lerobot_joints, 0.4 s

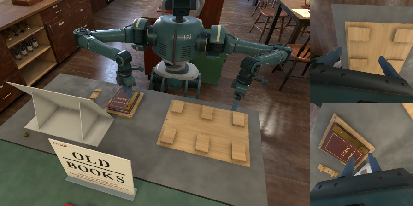R joints 103 55 -98 123 -83 88 109, 375 -203 121, 0 0 -100, 66 75 0, 40. L joints 82 84 -71 127 96 -100 -62, 330 349 139, -1 0 -100, 97 -26 -1, 110. Torso joints 347. Base. Camera 1172 121 820, -72 -16 -67, -22 98 1
{"right_j1.pos": 102.7, "right_j2.pos": 55.0, "right_j3.pos": -98.5, "right_j4.pos": 123.0, "right_j5.pos": -82.9, "right_j6.pos": 87.7, "right_j7.pos": 108.8, "right_grip.pos": 37, "left_j1.pos": 82.1, "left_j2.pos": 84.0, "left_j3.pos": -71.4, "left_j4.pos": 126.6, "left_j5.pos": 96.1, "left_j6.pos": -99.7, "left_j7.pos": -62.2, "left_grip.pos": 100, "t1.pos": 347.4, "forward.pos": 0.0, "left.pos": 0.0, "turn_left.pos": 0.0}

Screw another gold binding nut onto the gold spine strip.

{"right_j1.pos": 102.6, "right_j2.pos": 55.1, "right_j3.pos": -98.4, "right_j4.pos": 123.0, "right_j5.pos": -82.9, "right_j6.pos": 87.7, "right_j7.pos": 108.9, "right_grip.pos": 37, "left_j1.pos": 82.2, "left_j2.pos": 84.0, "left_j3.pos": -71.4, "left_j4.pos": 126.6, "left_j5.pos": 96.1, "left_j6.pos": -99.7, "left_j7.pos": -62.1, "left_grip.pos": 100, "t1.pos": 347.4, "forward.pos": -11.0, "left.pos": -28.9, "turn_left.pos": 2.2}
